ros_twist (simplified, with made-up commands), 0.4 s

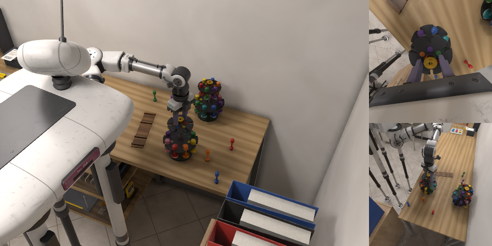R 605 -141 211, 0 2 -100, 96 -27 0, 41. Base. Camera -402 -706 1256, 65 35 -68, 48 -88 0

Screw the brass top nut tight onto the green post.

twist: {linear: {x: 0.000, y: 0.000, z: -0.001}, angular: {x: 0.01, y: 0.00, z: 0.02}}
gripper: {position: 0.020}
cmd_vel: {linear: {x: 0.000, y: 0.000}, angular: {z: 0.000}}
